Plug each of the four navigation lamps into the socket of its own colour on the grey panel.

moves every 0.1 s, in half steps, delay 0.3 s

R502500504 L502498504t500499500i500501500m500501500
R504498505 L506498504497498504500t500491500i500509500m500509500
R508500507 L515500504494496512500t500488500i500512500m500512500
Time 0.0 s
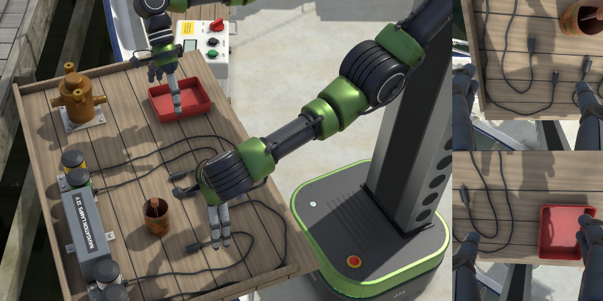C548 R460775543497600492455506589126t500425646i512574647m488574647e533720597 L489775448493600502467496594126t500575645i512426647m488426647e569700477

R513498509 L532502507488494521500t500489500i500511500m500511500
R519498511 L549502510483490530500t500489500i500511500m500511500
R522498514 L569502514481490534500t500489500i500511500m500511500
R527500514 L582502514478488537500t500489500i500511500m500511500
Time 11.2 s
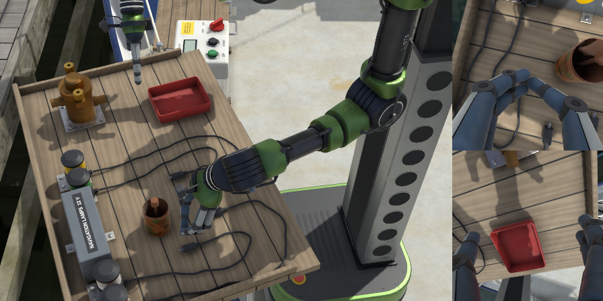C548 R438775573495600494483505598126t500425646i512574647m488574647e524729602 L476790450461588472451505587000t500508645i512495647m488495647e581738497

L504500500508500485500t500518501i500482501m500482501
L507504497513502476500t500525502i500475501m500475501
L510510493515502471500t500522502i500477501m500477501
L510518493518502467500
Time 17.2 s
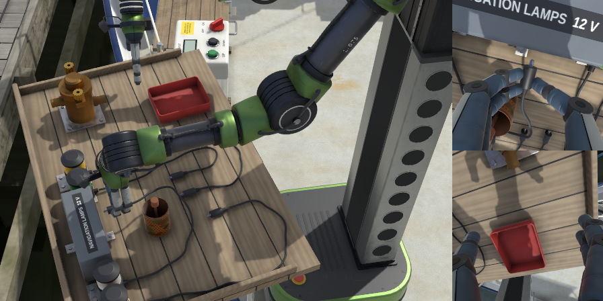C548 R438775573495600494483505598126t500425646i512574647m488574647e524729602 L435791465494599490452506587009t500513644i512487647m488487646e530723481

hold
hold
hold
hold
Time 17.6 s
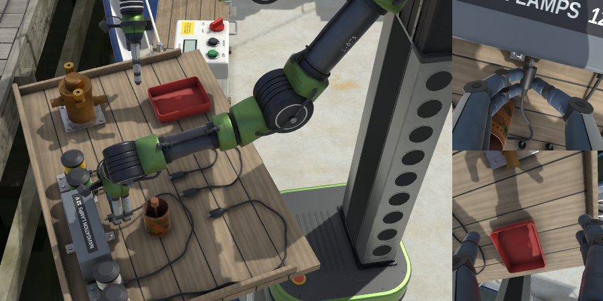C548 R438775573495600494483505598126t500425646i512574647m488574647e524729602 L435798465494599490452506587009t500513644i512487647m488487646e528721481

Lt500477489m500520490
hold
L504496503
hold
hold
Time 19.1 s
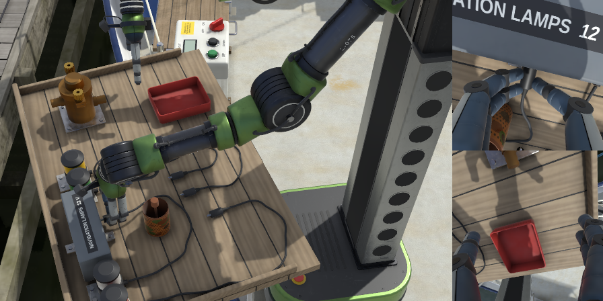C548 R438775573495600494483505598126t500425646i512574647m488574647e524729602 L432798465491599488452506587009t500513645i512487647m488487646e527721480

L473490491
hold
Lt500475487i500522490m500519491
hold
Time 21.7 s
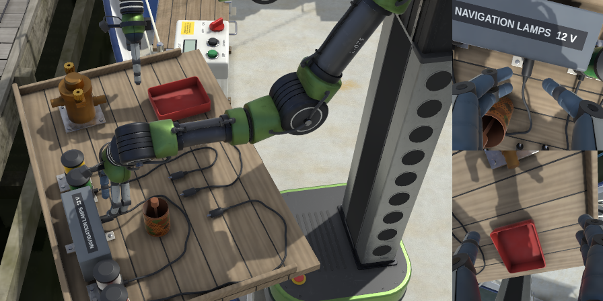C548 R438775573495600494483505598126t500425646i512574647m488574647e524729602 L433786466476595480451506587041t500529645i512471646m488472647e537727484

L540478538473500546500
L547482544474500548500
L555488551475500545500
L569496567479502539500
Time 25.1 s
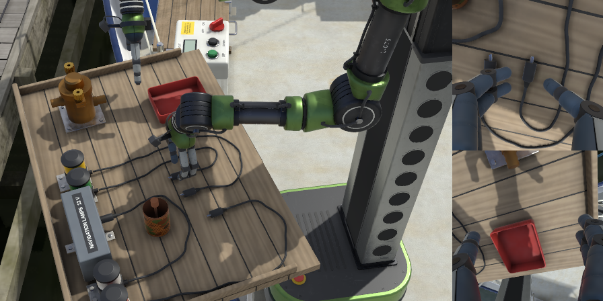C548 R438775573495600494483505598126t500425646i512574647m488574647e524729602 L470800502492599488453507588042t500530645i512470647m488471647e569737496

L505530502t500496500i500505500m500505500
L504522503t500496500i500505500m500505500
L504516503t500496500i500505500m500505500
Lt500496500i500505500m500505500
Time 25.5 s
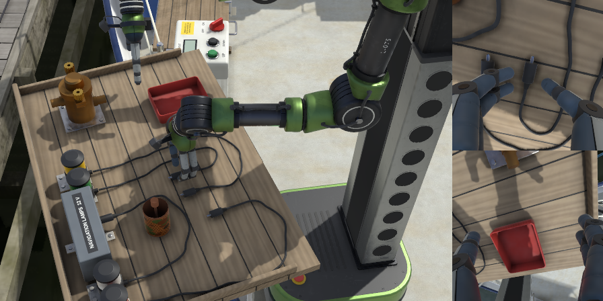C548 R438775573495600494483505598126t500425646i512574647m488574647e524729602 L470803503493599489453506588035t500527645i512475647m488475647e569737496

Lt500496500i500505500m500505500
L503502501i500505500m500505500
Lt500496501i500505500m500505500
Li500505500m500505500
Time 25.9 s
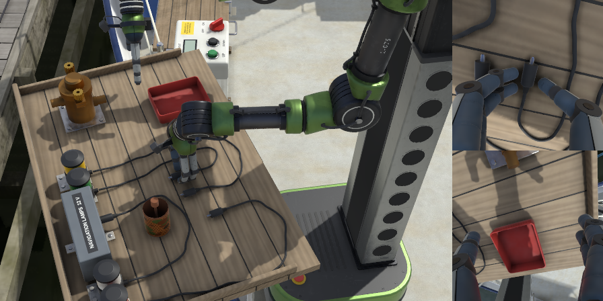C548 R438775573495600494483505598126t500425646i512574647m488574647e524729602 L470805503493599489453506588025t500522645i512480647m488481647e569737496

Lt500496500i500505500m500505500
Lt500495500i500505500m500505500
Lt500499500i500501500m500505500
L503502501t500495498i500504498m500504498
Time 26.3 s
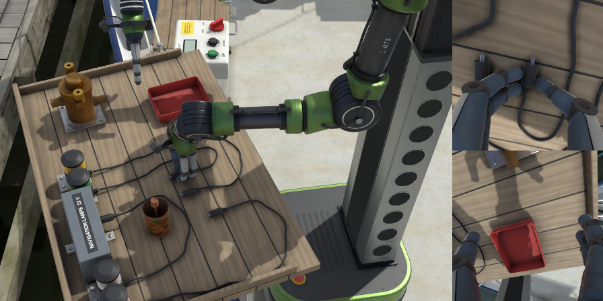C548 R438775573495600494483505598126t500425646i512574647m488574647e524729602 L470805503492599490453506588016t500519646i512486647m488486647e569737496

L503500501t500485494i500512495m500510495
L501482497497500504500t500476488i500519491m500517491
L499462494494500507500t500474486i500521490m500519490
L497442484489500519500t500475487
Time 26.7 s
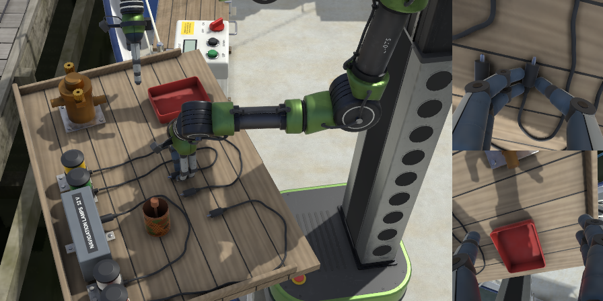C548 R438775573495600494483505598126t500425646i512574647m488574647e524729602 L470805503492599490453506588012t500518646i512488647m488490647e569737496

L494434474484500527500t500476488
L490432465481500535500m500519491
L486432456479500539500
L482434449477500540500
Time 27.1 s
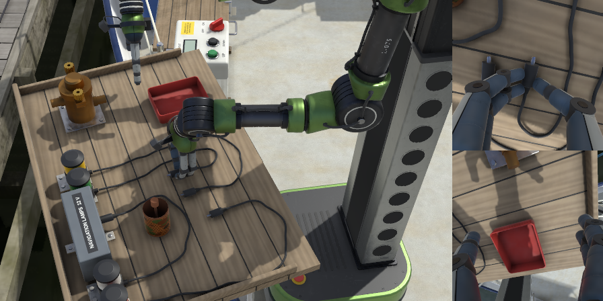C548 R438775573495600494483505598126t500425646i512574647m488574647e524729602 L470801501489599487453506588009t500515644i512488647m488490646e571738496

L479434441477498540500
L475434432477498540500
L470432423479498539500
L464432411482500533500
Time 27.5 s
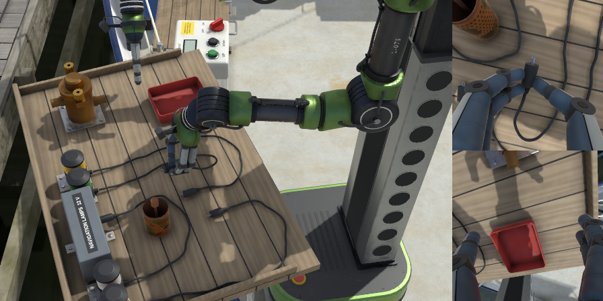C548 R438775573495600494483505598126t500425646i512574647m488574647e524729602 L467790495470593477452506587009t500515644i512488647m488490646e579738496

L459434400487500524500
L454442389494500510500
L451450384501500497500
L452468385509498482500
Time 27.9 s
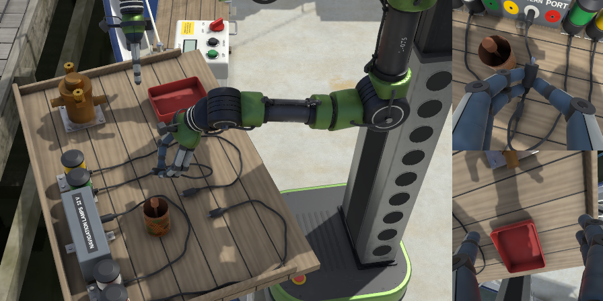C548 R438775573495600494483506598126t500425646i512574647m488574647e524729602 L462780483452581467450505586009t500515644i512488647m488490646e584738497

L454484394515498471500
L460502406519498465500
L464516420520500459500
L471532434522500458500
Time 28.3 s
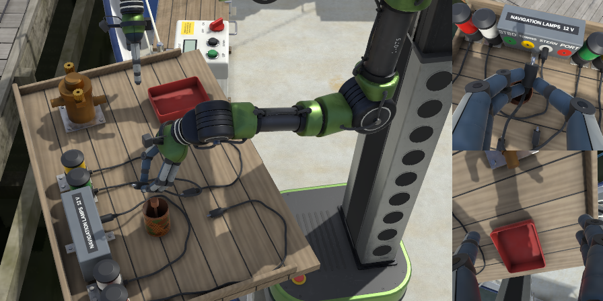C548 R438775573495600494483505598126t500425646i512574647m488574647e524729602 L454772465450580467450505586009t500515644i512488647m488490646e573738494

L475546443522500458500
L479568452521500461500
L483582459520500464500
L488590470515500471500
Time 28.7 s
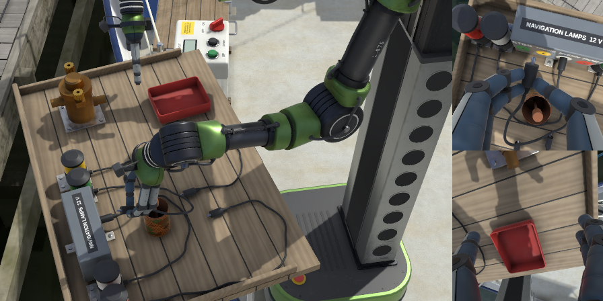C548 R438775573495600494483505598126t500425646i512574647m488574647e524729602 L448774451468592476451506587009t500515644i512488647m488490646e553734484

L493588481510500480500
L498576492
L502560499
L504536503
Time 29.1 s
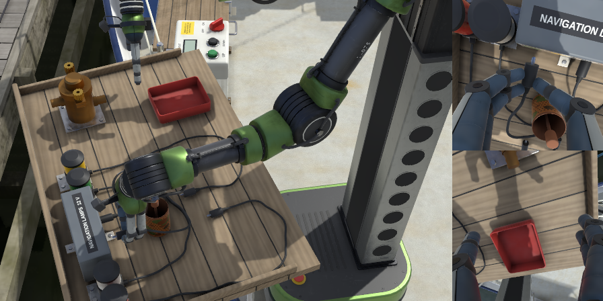C548 R438775573495600494483505598126t500425646i512574647m488574647e524729602 L445786443488598487452506587009t500515644i512488647m488490646e538726475

L504516503
hold
hold
hold
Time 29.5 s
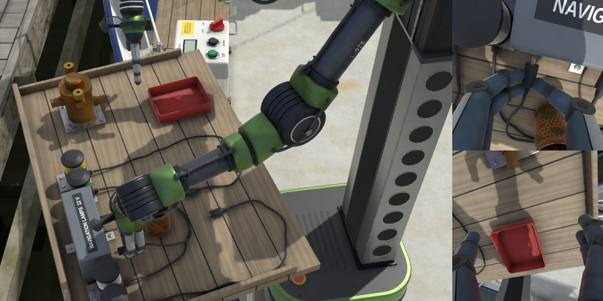C548 R438775573495600494483505598126t500425646i512574647m488574647e524729602 L444798442493599489452506588009t500515644i512488647m488490646e533722472

L497496499
L492496497502502499500
L487494495
L485496496
L485496496500502500500
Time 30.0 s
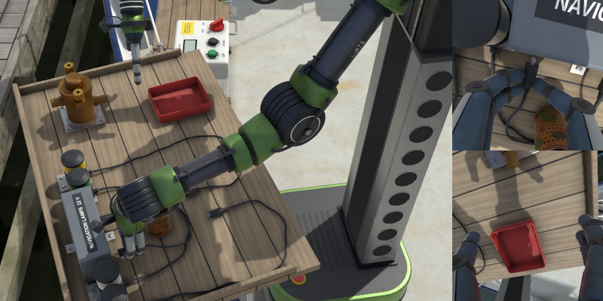C548 R438775573495600494483505598126t500425646i512574647m488574647e524729602 L444798442493599489452506588009t500515644i512488647m488490646e532722472

L485494496
L484492494
L481492493
L479492492
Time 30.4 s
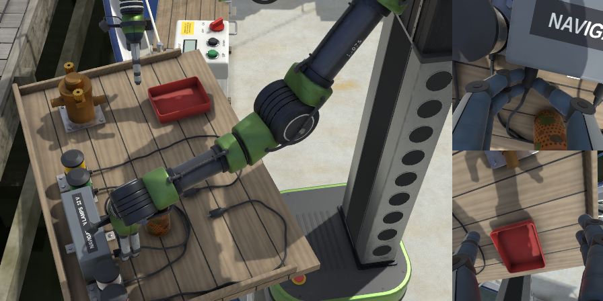C548 R438775573495600494483505598126t500425646i512574647m488574647e524729602 L442798441493599490453506588009t500515644i512488646m488490646e529719470

L479492492
L481492493
hold
L489494496
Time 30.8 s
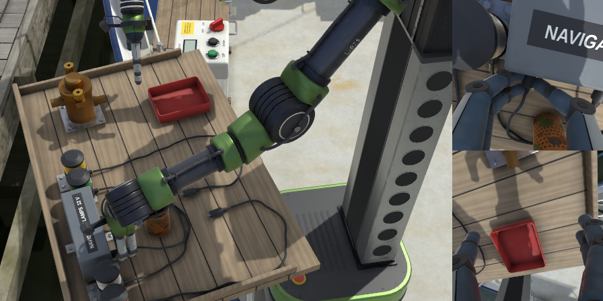C548 R438775573495600494483505598126t500425646i512574647m488574647e524729602 L440798441494599490454506589009t500515644i512488647m488490646e526716469

L496494497
L504496500
L510498502
L511498504
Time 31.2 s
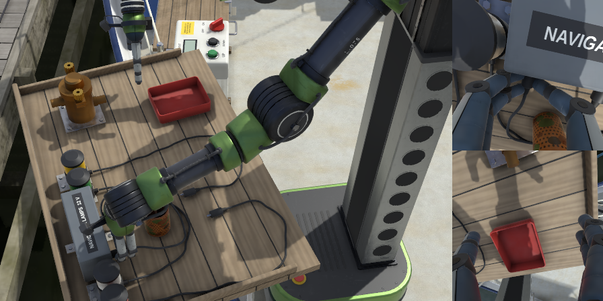C548 R438775574495600494483506598126t500425646i512574647m488574647e524729602 L440798441494599490454506588009t500515644i512488647m488490646e525715468

hold
hold
hold
hold
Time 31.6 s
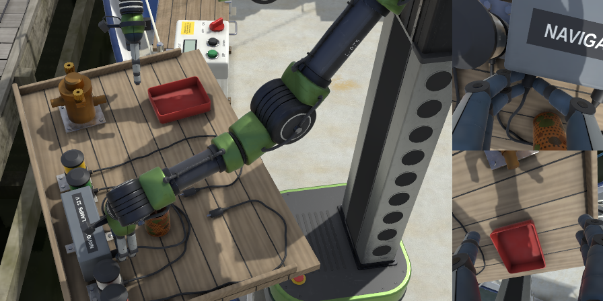C548 R438776573495600494483505598126t500425646i512574647m488574647e524729602 L440798441493599490454506588009t500515644i512488647m488490646e527718469

L504498503t500480490i500517492m500516492
Lt500493497i500504497m500502497
Lt500510501i500488500m500486500
L504494503t500515501i500482500m500481500
L505476502t500517501i500482500m500481501
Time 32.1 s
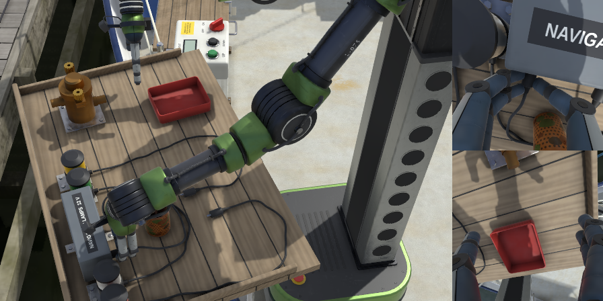C548 R438775573495600494483505598126t500425646i512574647m488574647e524729602 L440798441493599490454506588009t500515644i512488647m488490646e528718470

L504454505497500504500t500510500i500490500m500490500
L510428513493500512500t500503500i500497500
L517410521488500521500
L527410534483500530500
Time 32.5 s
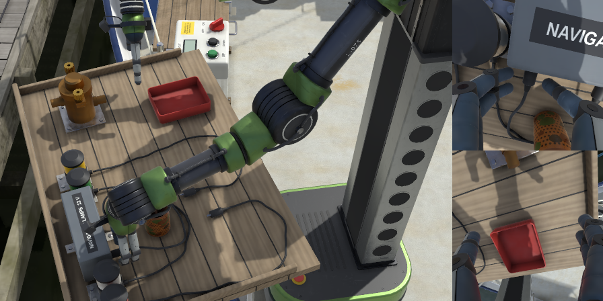C548 R438775573495600494483505598126t500425646i512574647m488574647e524729602 L441796440493599490453506588042t500530645i512472646m488472646e528718470

L533418542480498538500
L539436550478498542500
L544450555477498544500
L550464563477500544500
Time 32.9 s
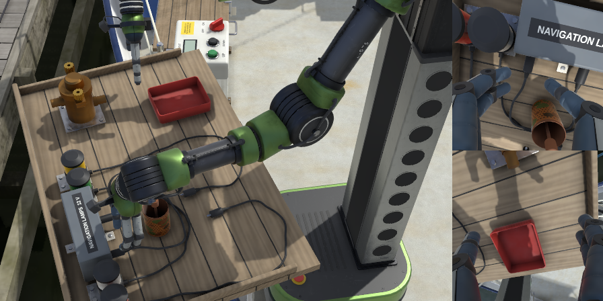C548 R438775573495600494483506598126t500425646i512574647m488574647e524729602 L443783443481597483453506588044t500531645i512470646m488470646e538726475

L559476574476500542500
L569490589480500536500
L579504600484498527500
L582520607493500512500
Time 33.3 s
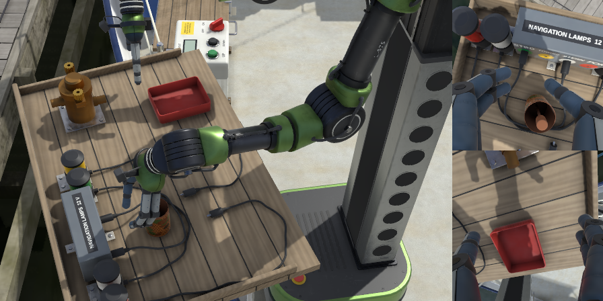C548 R438775573495600494483505598126t500425646i512574647m488574647e524729602 L449775451460587472451505587044t500531645i512470646m488470646e556735486

L581534605503500496500
L572542596511500481500
L563548585517498470500
L552550573521498461500
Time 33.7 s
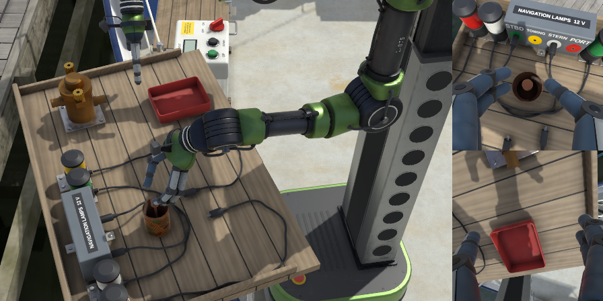C548 R438775573495600494483505598126t500425646i512574647m488574647e524729602 L460776466449578465450505586044t500531645i512470646m488470646e579738496

L543550563524500458500
L537550554524500458500
L530550545524500458500
L527552538521500461500
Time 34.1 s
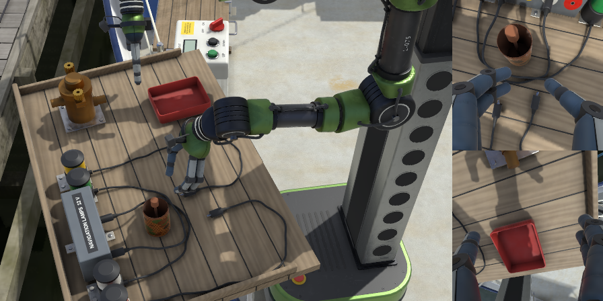C548 R438775573495600494483505598126t500425646i512574647m488574647e524729602 L470784480462588472450506586044t500531645i512470646m488470646e586738498

L521550530519500466500
L517546521515500475500
L510540513510500484500
L506528508
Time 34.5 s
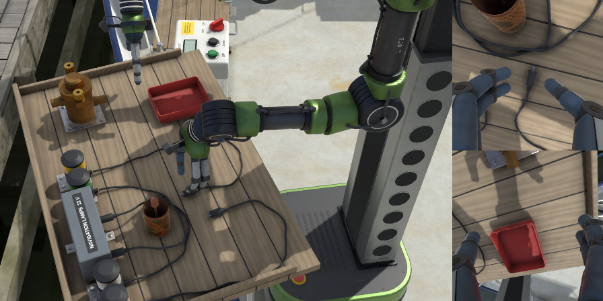C548 R438775573495600494483505598126t500425646i512574647m488574647e524729602 L476793487483597484451506587044t500531645i512470646m488470646e580738496

hold
hold
hold
hold
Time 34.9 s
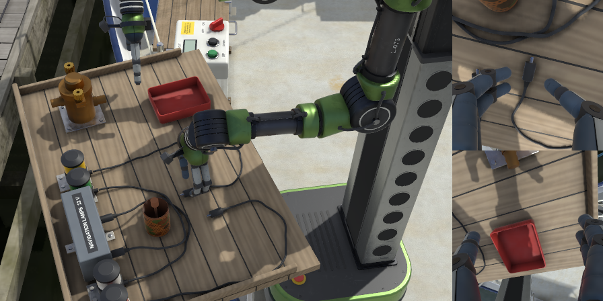C548 R438775573495600494483505598126t500425646i512574647m488574647e524729602 L477799489492599489452506587044t500531645i512470646m488470646e576738496

L503514501t500496500i500505500m500504500
L503528501
L503534501497500499500t500496500i500505500m500504500
L503530501t500496500i500505500m500504500
L504522503t500496500i500504500m500504500
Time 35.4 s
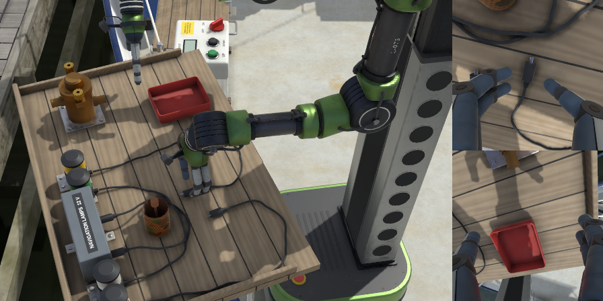C548 R438775573495600494483505598126t500425646i512574647m488574647e524729602 L477800489492599489452506587040t500529645i512473646m488472646e576738495

L503514501t500496500i500505500m500504500
L501508502t500496500i500504500m500504500
Lt500496500i500504500m500504500
Li500504500m500504500
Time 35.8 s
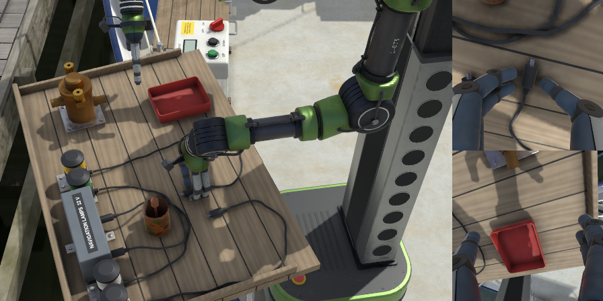C548 R438775573495600494483505598126t500425646i512574647m488574647e524729602 L478805489493599488452507587030t500524645i512478646m488476646e575738495

Lt500496500i500504500m500504500
Li500504500m500504500
L504502500t500497500i500504500m500504500
Lt500497500i500505500m500504500
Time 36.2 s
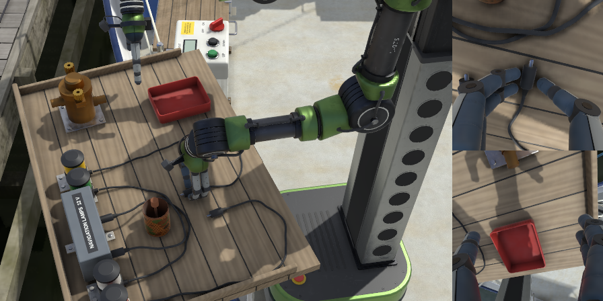C548 R438775574495600494483506598126t500425646i512574647m488574647e524729602 L477805489492599489452506587022t500521645i512483646m488481646e575738495

Lt500497501i500505500m500504501
Lt500499501i500502500m500504501
L504498503t500502500i500499499m500504500
L503480501498502501500i500499500
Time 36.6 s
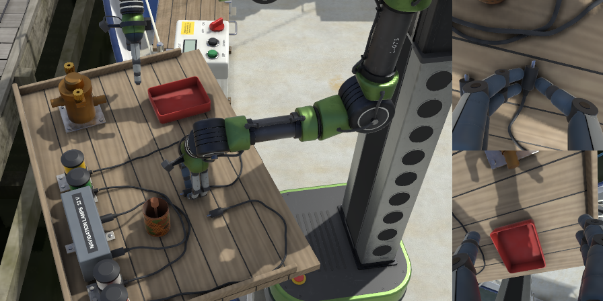C548 R438775573495600494483505598126t500425646i512574647m488574647e524729602 L477805489492599489452506587015t500518645i512487647m488485646e575738495

L502458499497502504500t500490496i500509497m500507497
L495430494493504512500t500480492i500516494m500514494
L490414489487506524500t500480492i500516494m500513494
L483410484482508533500t500505503i500498502m500498502
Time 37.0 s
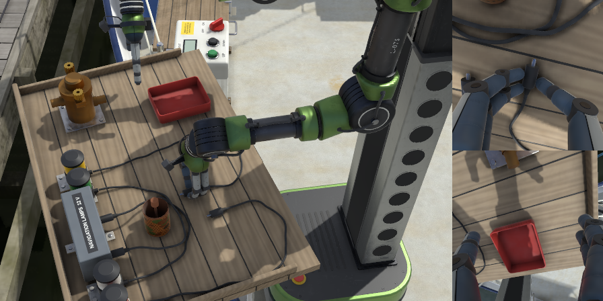C548 R438775573495600494483505598126t500425646i512574647m488574647e524729602 L478804489492599488452507588014t500519645i512487647m488489647e575738495

L483426484482508533500t500506506i500498504m500498504
L490454487t500504505
L495478494494502512500t500499502m500501501
Lt500495500i500501500
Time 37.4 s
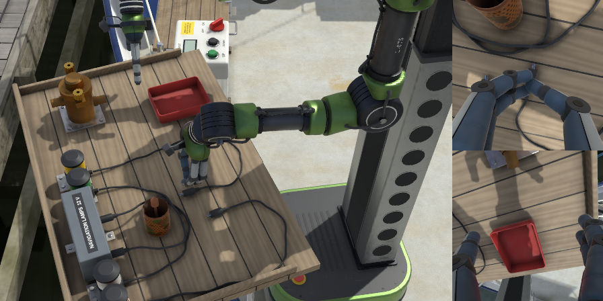C548 R438775573495600494483506598126t500425646i512574647m488574647e524729602 L475792487480596483454506589000t500508642i512496645m488496645e580738496

Lt500495498i500504498m500504498
Lt500486493i500511495m500511495
Lt500481489i500516492m500516492
L504500505501500497500t500488493i500509495m500509495
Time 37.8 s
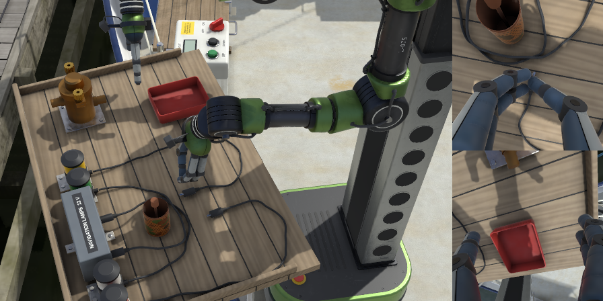C548 R438775573495600494483505598126t500425646i512574647m488574647e524729602 L474787485472594480455506589000t500508646i512496647m488495647e583738497

L506502508503500492500t500506499i500491500m500491500
L510510513507500486500t500523502i500476501m500475501
L516520519509500482500t500526503i500474502m500473502
L517532521510500480500i500479501
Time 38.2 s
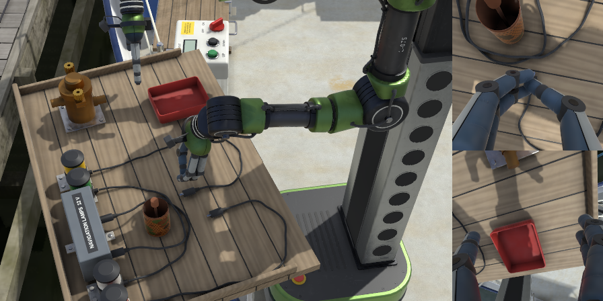C548 R438775573495600494483505598126t500425646i512574647m488574647e524729602 L474787485473594480455506589000t500504643i512499645m488499645e583738497

L516540519510498480500
L511542515509498482500m500496500
L509540509508498485500
L505536506507500488500
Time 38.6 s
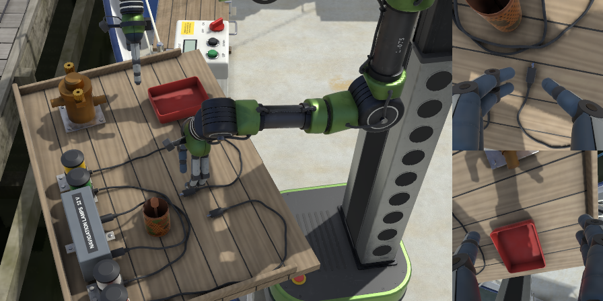C548 R438775573495600494483505598126t500425646i512574647m488574647e524729602 L476791488482597484456506589039t500529646i512473647m488473647e580738496

L504528503
L501520502
hold
hold
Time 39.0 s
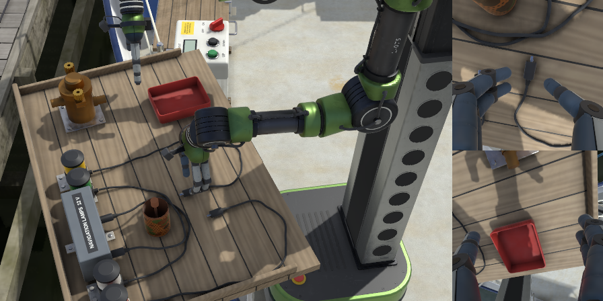C548 R438775573495600494483505598126t500425646i512574647m488574647e524729602 L477798489491599489455506589043t500531646i512470646m488471647e577738496

hold
hold
L502514504499496498500t500495500i500505500m500505500
L502528504499494498500
L502534504t500495500m500505500
